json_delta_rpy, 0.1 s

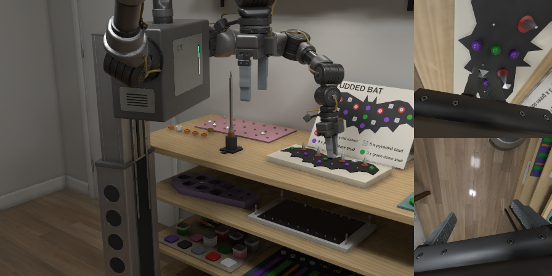R 476 -415 451, 0 0 -100, 0 100 0, 110. L 537 337 71, 14 -7 -99, 39 92 -1, 17. Base. Camera 804 -1465 679, -37 88 -29, 92 38 -2

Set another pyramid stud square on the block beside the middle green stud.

{"left": {"position": {"x": 0.5, "y": -0.4, "z": -4.4}, "grip": 0.00}}
